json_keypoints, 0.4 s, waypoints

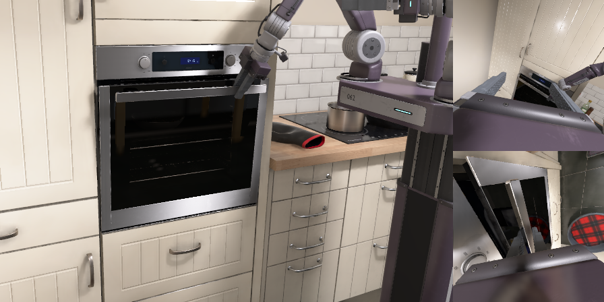R 402 -391 1188, 21 -48 -85, 0 87 -49, 21. L 415 128 1492, 54 -84 -7, -83 -55 9, 110. Camera 1249 1031 1503, -48 -83 -30, -87 49 4
{"right": {"points": [377.0, -333.5, 1290.5, 402.0, -408.8, 1198.1, 402.0, -372.9, 1178.1]}, "left": {"points": [349.4, 228.3, 1500.8, 360.4, 92.3, 1497.7, 468.6, 163.4, 1486.2]}}

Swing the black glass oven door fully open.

{"right": {"points": [377.3, -234.0, 1259.5, 402.1, -305.9, 1166.1, 402.1, -289.0, 1155.3]}, "left": {"points": [349.5, 233.5, 1500.0, 360.4, 97.5, 1497.4, 468.7, 168.6, 1485.8]}}
